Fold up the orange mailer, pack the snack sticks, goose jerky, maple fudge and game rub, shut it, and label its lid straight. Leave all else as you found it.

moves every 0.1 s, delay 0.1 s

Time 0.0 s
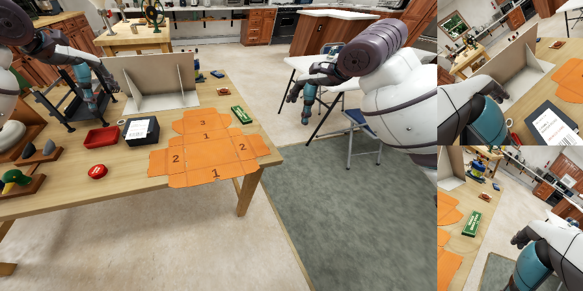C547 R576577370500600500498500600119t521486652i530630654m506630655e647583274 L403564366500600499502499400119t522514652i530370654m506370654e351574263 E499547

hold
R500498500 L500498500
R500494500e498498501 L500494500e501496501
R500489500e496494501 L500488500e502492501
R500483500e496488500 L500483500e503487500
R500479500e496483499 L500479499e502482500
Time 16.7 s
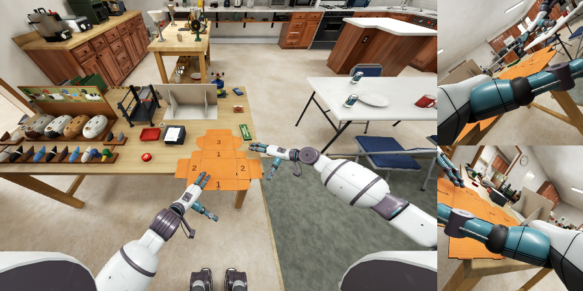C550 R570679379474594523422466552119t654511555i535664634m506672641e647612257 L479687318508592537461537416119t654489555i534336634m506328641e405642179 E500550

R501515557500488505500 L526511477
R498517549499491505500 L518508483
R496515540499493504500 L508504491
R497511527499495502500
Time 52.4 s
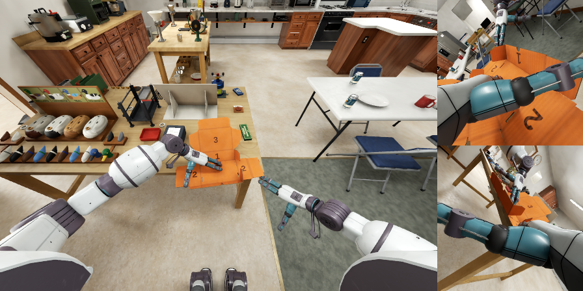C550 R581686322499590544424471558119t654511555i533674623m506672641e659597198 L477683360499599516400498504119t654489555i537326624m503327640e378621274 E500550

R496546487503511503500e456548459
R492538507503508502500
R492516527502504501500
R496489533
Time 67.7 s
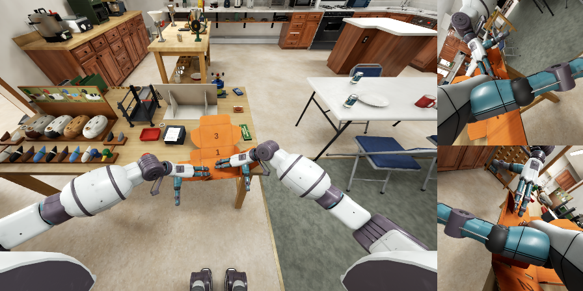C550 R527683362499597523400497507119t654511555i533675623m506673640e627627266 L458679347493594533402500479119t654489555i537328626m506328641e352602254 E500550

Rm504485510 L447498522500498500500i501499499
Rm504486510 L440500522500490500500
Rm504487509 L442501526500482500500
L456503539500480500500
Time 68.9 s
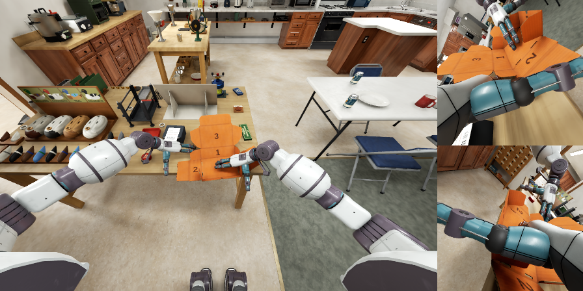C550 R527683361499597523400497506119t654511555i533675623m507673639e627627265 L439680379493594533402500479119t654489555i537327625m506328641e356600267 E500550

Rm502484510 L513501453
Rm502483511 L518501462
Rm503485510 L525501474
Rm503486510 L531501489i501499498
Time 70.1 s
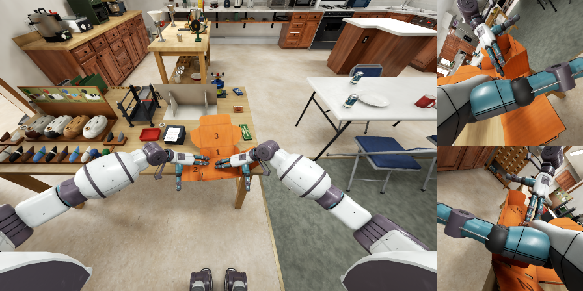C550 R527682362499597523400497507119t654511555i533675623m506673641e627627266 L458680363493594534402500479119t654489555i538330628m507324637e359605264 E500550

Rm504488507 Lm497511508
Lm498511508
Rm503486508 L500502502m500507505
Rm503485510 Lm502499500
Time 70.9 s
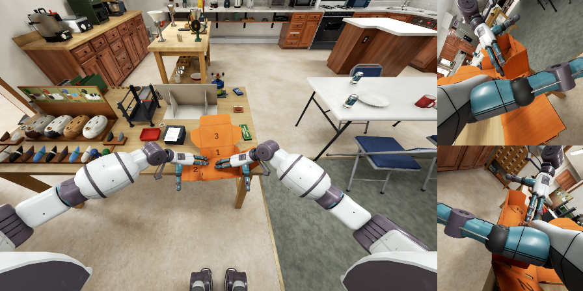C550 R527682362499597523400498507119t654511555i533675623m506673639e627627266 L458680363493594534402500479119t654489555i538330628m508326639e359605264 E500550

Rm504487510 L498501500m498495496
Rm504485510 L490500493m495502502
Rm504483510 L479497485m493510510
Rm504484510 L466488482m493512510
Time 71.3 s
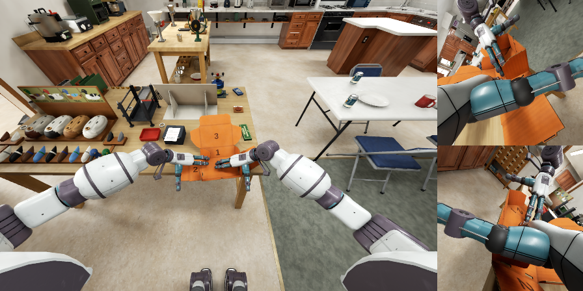C550 R527682362499597523400497506119t654511555i533675623m506674640e627627266 L456680361493594534402500479119t654489555i538330628m506322635e355603261 E500550

Rm504484510 L457477485m498511509
Rm504483510 L452468488499500499500m503502501
L452466490497499498500m504497498
Rm504482510 L465472495490494493500m503495496
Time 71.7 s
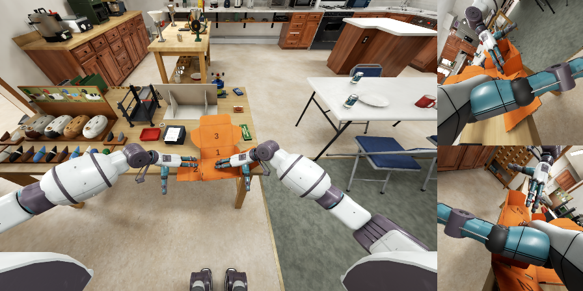C550 R527682362499597523400497506119t654511555i533675623m506672640e627627266 L439670355493594534402501479119t654489555i538330628m504332644e344586252 E500550

Rm504483511 L482481500483490487500
Rm504485510 L497491504479487483500
Rm504487510 L503495507478486483500
L507499506478486483500
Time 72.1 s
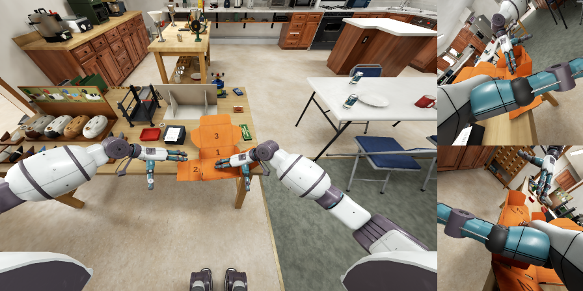C550 R527682362499597523400497507119t654511555i533675623m506673640e627627266 L433662353508599512407512464119t654489555i538330629m505328641e342584252 E500550

Rm504486510 L506499506479487483500
Rm504484510 L507501505479487482500
L506500506479486482500
Rm504485509 L507501505479486483500e507512504
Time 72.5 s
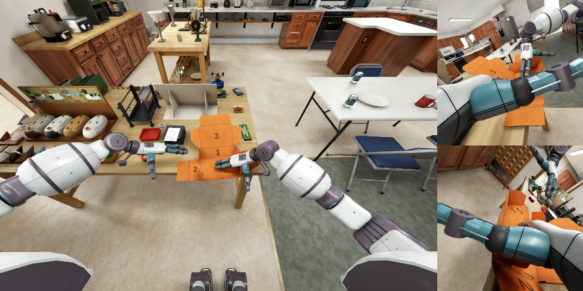C550 R527682362499597523400497507119t654511555i533675623m506673640e627627266 L437661354532594486420519443119t654489555i538330629m505328641e346589254 E500550

Rm504485509 L507502504479487483500e507511503
Rm504485509 L507502504479487483500
Rm504484510 L507503503479486483500
Rm504483510 L507503503479486483500
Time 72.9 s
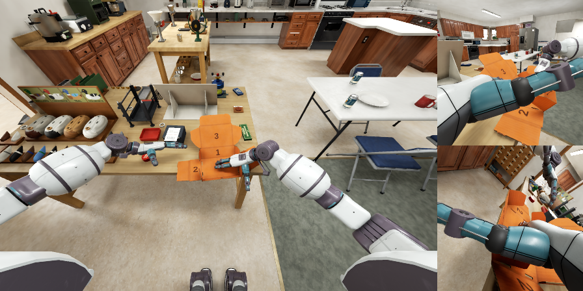C550 R527683362499597523400497506119t654511555i533675623m506673640e627627266 L441661355557576469437516424119t654489555i538330629m505328641e349595255 E500550

Rm504483511 L507502503479487482500
L507502502479487482500
Rm504485510 L508503501480487484500
L506503501486491489500
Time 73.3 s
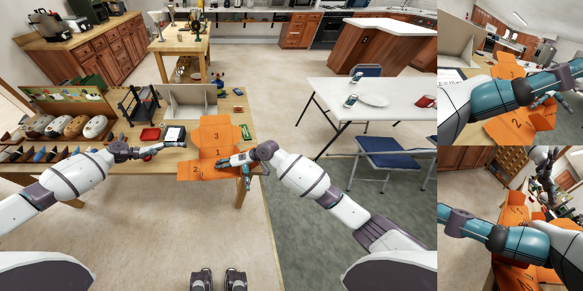C550 R527683362499597523400497507119t654511555i533675623m506673640e627627266 L445660355579549463455505411119t654489555i538330629m505328641e352601253 E500550

Rm504485510
Rm504486510
L500501501
Rm503485510
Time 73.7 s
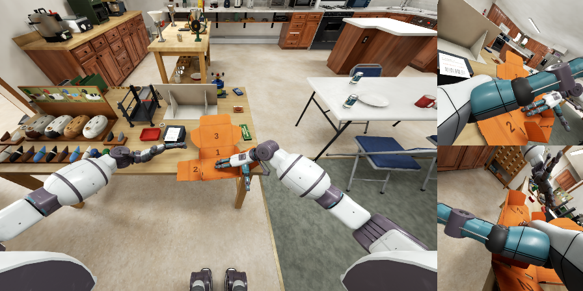C550 R527683362499597523400497507119t654511555i533675623m506674640e627627266 L446660355584541464461500408119t654489555i538330629m505328641e352603253 E500550

Rm503484510 Lt499502503
Rm503483511 Lt488519526i498499498m501501499
Rm503482511 Lt464536551i496501499m500503497
Rm503482511 Lt434543561i493509502m500505494
Lt408535548m500509492
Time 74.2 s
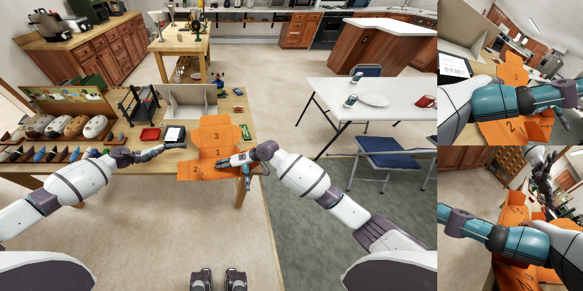C550 R527683362499597523400497506119t654511555i533675623m506673640e627627266 L446660355584541464460500408119t632517595i534333631m506331640e352603253 E500550

Rm504482511 Lt404520524i497503497m500505493
Lt437508506i499501497m500501495
Lt473502499m500501498
Rm505482511 Lt490500499
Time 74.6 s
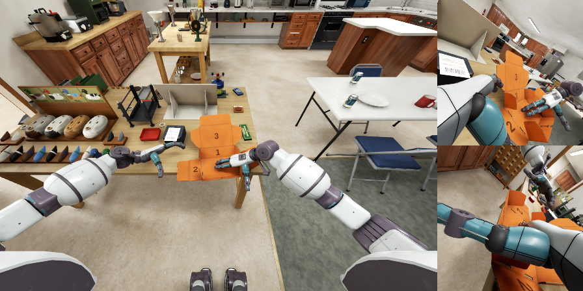C550 R527683362499597523400497506119t654511555i533675623m506672640e627627266 L446660355584541464460500408119t528545630i530340630m506337632e352603252 E500550

L504505502500497500500m500502500
L511514504500492500500
L520522505500489500500e505512494
L527525507500487500500t499500500i500500501e508515495
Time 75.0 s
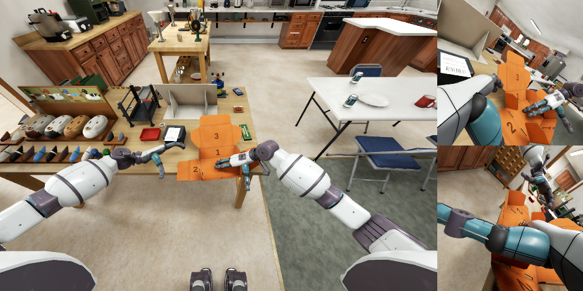C550 R527683362499597523400497506119t654511555i533675623m506672640e627627266 L449663356586541469467500406119t522545630i530340630m506340631e354605251 E500550

L529524507500487500500
L528520507500489500500
Rm504482511 L524516506500491500500
Rm503482511 L519512505500493500500
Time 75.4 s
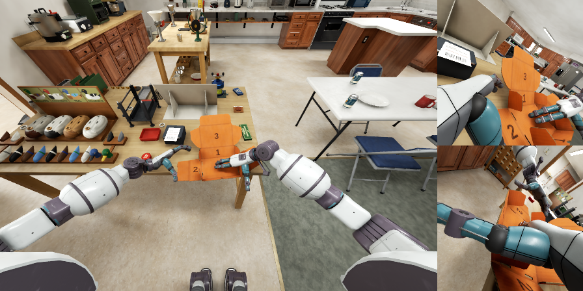C550 R527682362499597523400497507119t654511555i533675623m506672640e627627266 L460671359590540483482500402119t521545630i530340631m506340631e358612249 E500550

L513509503500495500500
L506504502
L502502501
hold
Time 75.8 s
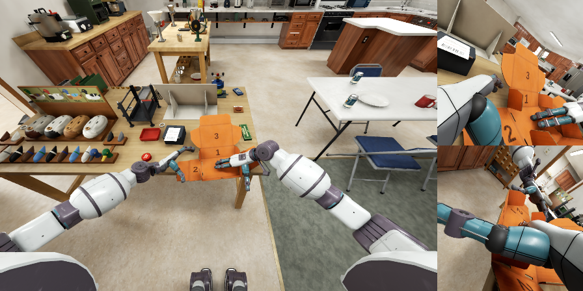C550 R527682362499597523400497506119t654511555i533675623m506672640e627627266 L464674360591540488487500401119t521545630i530340631m506340631e359614249 E500550

hold
L510502506
L519503510
L527503513
L525504513e510503520
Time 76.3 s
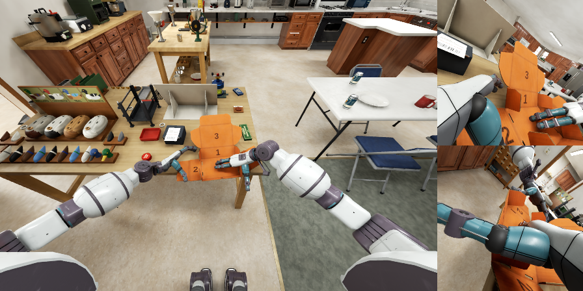C550 R527682362499597523400497506119t654511555i533675623m506672640e627627266 L469675362591540488487500401119t521545630i530340631m506340631e363616253 E500550

L522503508500499500500e507502515
L516502502500498501500e503501507
Rm504482511 L510502494500497501500e499501497
L506500491501496500500e497499493
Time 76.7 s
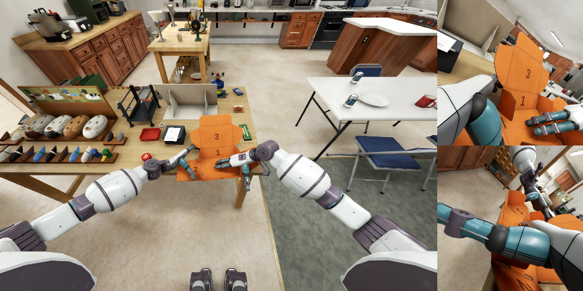C550 R527682362499597523400497506119t654511555i533675623m506672640e627627266 L477676364591541490489500401119t521545630i529340631m506340631e364617256 E500550

L504501489500496500500i501500499e495498491
L504501489500496500500
Rm505483510 L504502489500496500500
L505501490500496500500
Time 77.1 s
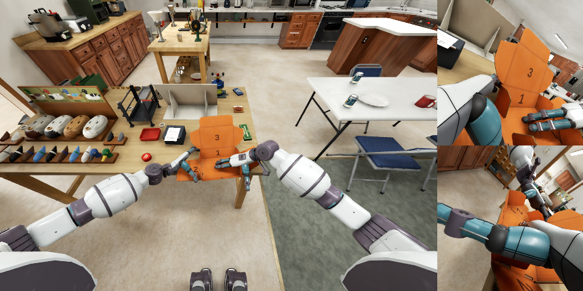C550 R527682362499597523400497506119t654511555i533675623m506672640e627627266 L479675360591541496495500400119t521545630i530340630m506340631e363616252 E500550

L506501491500494500500
L507500494500493500500i501500501
Rm504484510 L507500498500494500500
R502511499 L506499503500496500500i500501502
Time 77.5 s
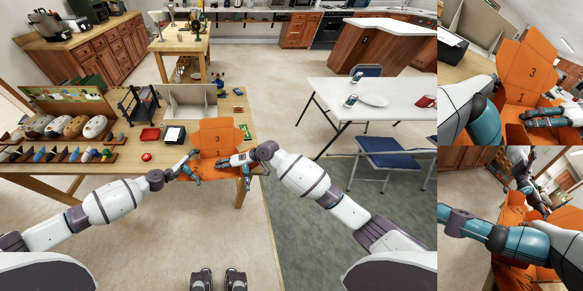C550 R527682362499597523400497507119t654511555i533675623m506672640e627627266 L481675357591541502502500400119t521545630i530339629m506340631e362616251 E500550

R500505499m504485510 L504499507500498500500i500502502
R498500499m504486510 L503499507i500502502
R497500500m504487509 L502499505i500502501
Rm503490507 L502499503
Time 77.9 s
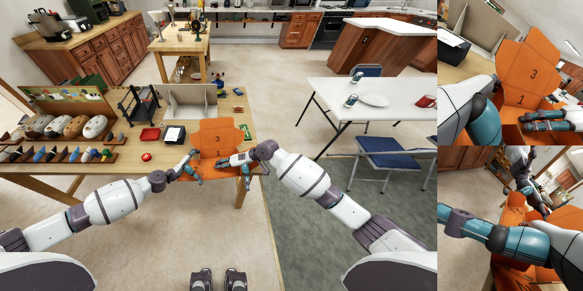C550 R527681361501598522400499507119t654511555i533675623m507669643e627627267 L483675358591540505506500400119t521545629i529340631m506340631e362615253 E500550

Rm502495503
Rm501500500 Lt501499501
Rm500503497 Li502500500
R501506499m500505495 Lt501495503m500504503
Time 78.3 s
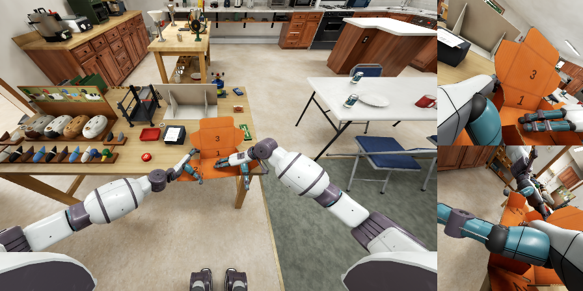C550 R526680361502598522400501507119t654511555i533675623m507670643e626627268 L483674359591540505506499400119t520545629i528341631m506340631e361615253 E500550

Rm499506494 Lt501494505m500505505
Rm500506495 Lm500505505
Rm501502499 Lt501495505m500504505
Rm503497504 Lm500505505
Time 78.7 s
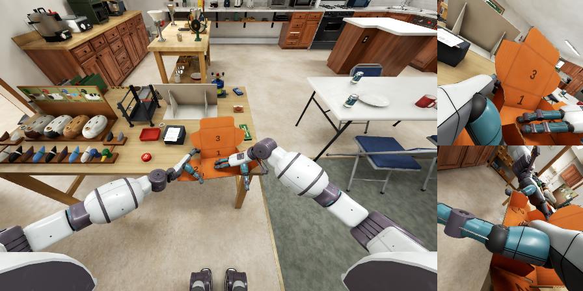C550 R527681361504598521400503507119t654511555i533675623m505677636e626627268 L483674359591540505506499400119t521542632i529341631m506345636e361614253 E500550

Rm504493508 Lm500505505
Rm505492508 Lt500499500m500506505
Rm506488510 Lm500506505
Rm506484510 Lm500506504
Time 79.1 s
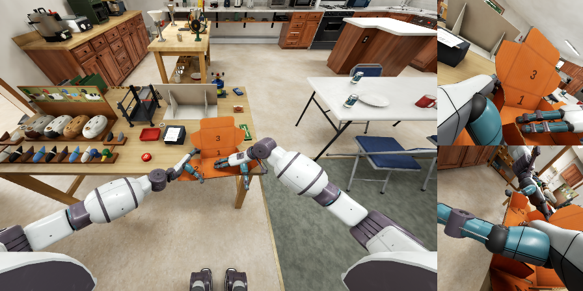C550 R526681362504598521400503507119t654511555i533675623m506675639e626627268 L483674359591540505506499400119t521541633i529341631m506351643e361614253 E500550

Rm505487508 Lm500506504
Rm504491505 Lm500506504
Rm503493503 Lt500493504i500503502m500503500
Rm501494502 Lt500487508i500507504m500505500
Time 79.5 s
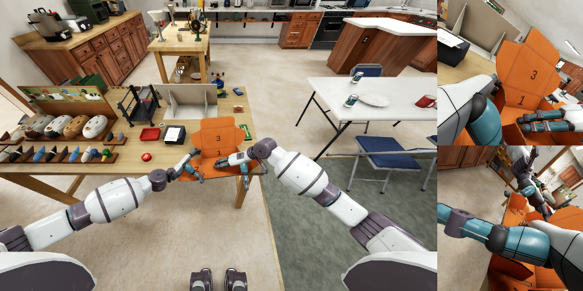C550 R526681362503598522400502507119t654511555i533675623m507672641e626627268 L483674359591540506506500400119t521540633i530341631m506357647e362615253 E500550

Rm500494503 Lt501482511i500511506m500507500
Rm499494504 Lt501486508m500508501
R501504499499500496500m499494506 Lt500490505i500506503m500509502
Lt500495503i500504503
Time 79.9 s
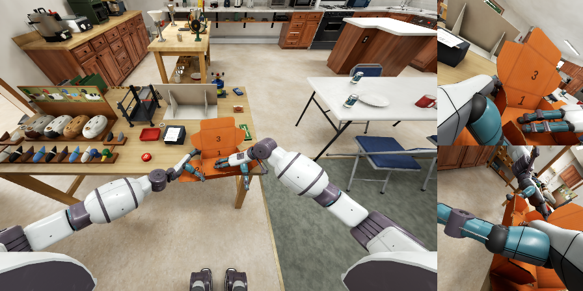C550 R526681361503598521400502507119t654511555i533675623m505672640e626627268 L483674359591541505506500400119t522527642i530352637m506361647e361614253 E500550

Rm501493507 Lt499496502i500503503m500508503
Rm502494506 Lt499493503i500506504m500511504
Rm503494505 Lt499492504i500506504m500512505
Rm503495504 Lt499491504i500506504m500512505
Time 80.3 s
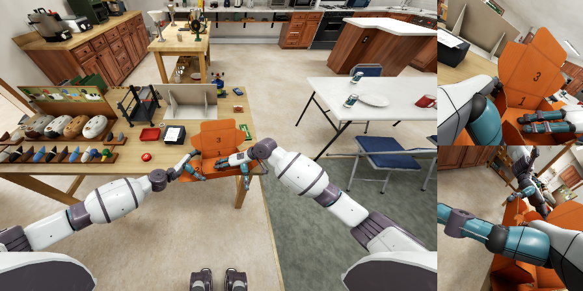C550 R526680361503598522400502507119t654511555i533675623m505672642e626627268 L483674359591541506507500400119t522524645i530357641m506364649e361615253 E500550

Rm504497501 L501502500t499490503i500505503m500512504
Rm504502497 Lt498489503i500505503m500513504
Rm505505494 Lt498489503i500505503m500513503
Rm505503495 Lt497488504i500504503m500515504
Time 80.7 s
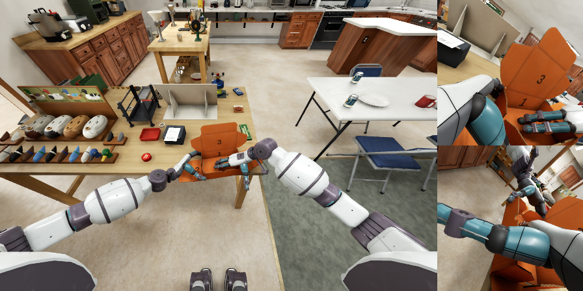C550 R527681361503598522400502507119t654511555i533675623m506673640e626627268 L483674359591541506507500400119t522522646i529363645m506366652e361615253 E500550

Rm504500498 Lt497488503i500504502m500516503
R500499500m502494504 Lt497487503i500505502m500516503
R500489500m500491509 L502503501t497486503i500505502m500517503
R500476500499499498500m499494508 L502504501i500506503
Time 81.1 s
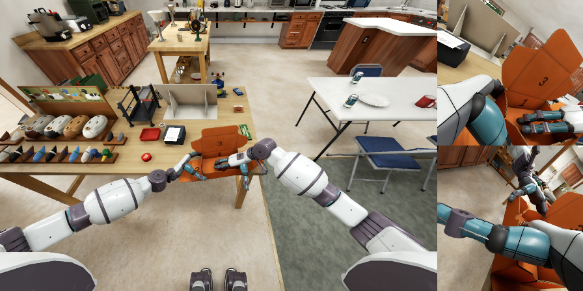C550 R527681361505598521400504507119t654511555i533675623m508675637e626627269 L483674359591541506507500400119t522520648i530365647m507366653e362615253 E500550

R498461502498498499500m497493507 L501504501
R494453503495497500500m498500500
R488452505491494501500m499503497
R485457506489493502500 Li500509503m499519503
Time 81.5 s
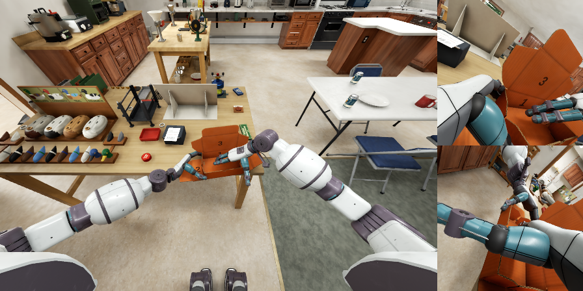C550 R525665362505598518400505504119t654511555i533675623m506668644e626622277 L483674359591541506506501400119t523519648i530364647m507365653e362615253 E500550

R485463506489493503500
R488470505490494503500
R490477504492495502500
R494484503494497501500 Lt495488502i499510503m499520503
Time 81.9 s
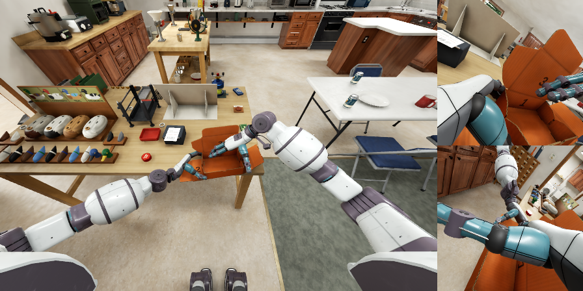C550 R520651363501600504400501494119t654511555i533675623m506672641e621618288 L483674359591540506507501400119t524519648i531365648m507365653e362616252 E500550

R496492501
R499498501
hold
Li500511503
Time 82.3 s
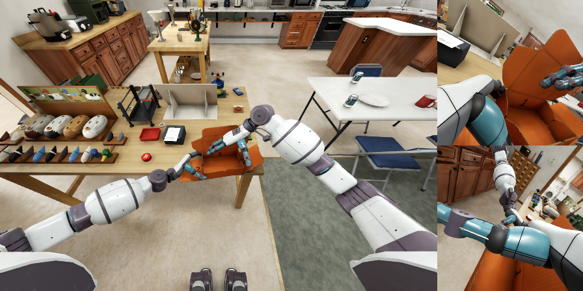C550 R518648363500600500400500492119t654511555i533675623m506672641e619618290 L483674359591541506507501400119t524520648i530365648m507366654e362616252 E500550

hold
Rt498497507i499498502m500498501
Rt483484539i495487512m500473510
Rt454475568i492473521m500412503
Rt419477577i491465522m502392465
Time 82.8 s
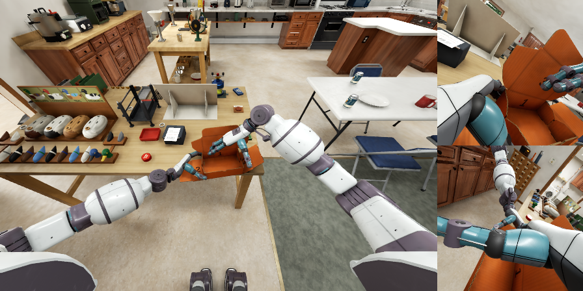C550 R518648363500600501400500492119t636494595i528659638m505634653e619618290 L483674359591541506507501400119t524520648i531365648m507366654e362615252 E500550

Rt390491557i494471515m503422445
Rt417501529m503470456
Rm501494483
Ri499501500m500498492
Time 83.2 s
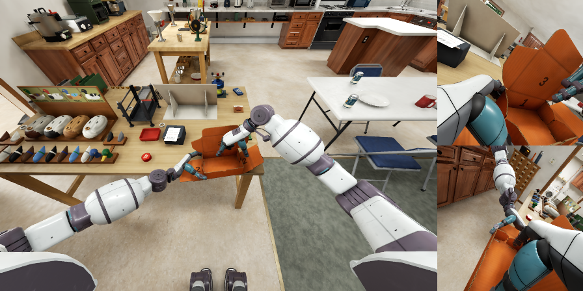C550 R518648363500600500400500492086t528485652i522627654m508555599e619618290 L483674359591541506507501400119t524520648i531365648m507366654e362615252 E500550

Rt493502500i499499500m500499494
R496497507500503500500t495504501i499496501 L498504501499503500500
R490492517500509500500t497507501i500492501m500500498 L492504502499507500500
R486489527500512500500t499509501i500490501 L487504503499510500500
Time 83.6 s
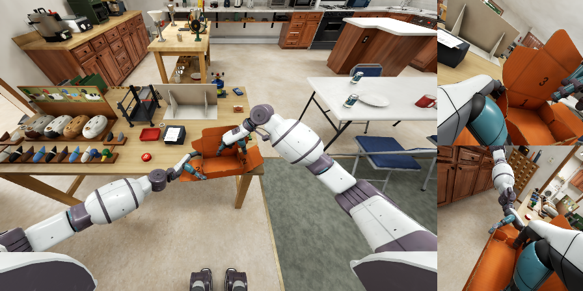C550 R516646366500600500400500497079t522489653i521623654m508554593e617618292 L482674359591540503503501400119t524520648i531366648m508366654e362616252 E500550

R486491532500511500500t500511500i500490500 L484504504499511501500
R489496534500507500500t500510500i500490500 L487504503499508501500
R494499535t500511500i500490500
R499501531t500511500i500489500
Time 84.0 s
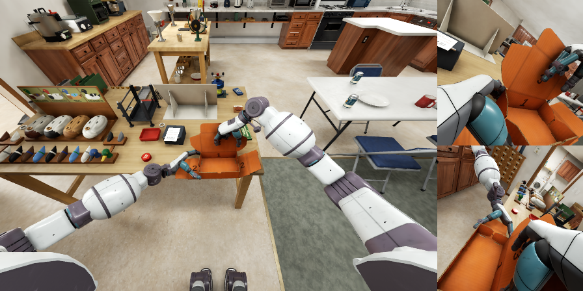C550 R512644378501600500400501508059t522503653i522610655m508554593e611616299 L478674360591541493492501400119t525520648i531365648m508366654e363617252 E500550

R500500524t500511500i500489500
R503500508t500511500i500489500
R507497488501501501500t499511500i499488500
R513495469501502502500t500510500i500488500
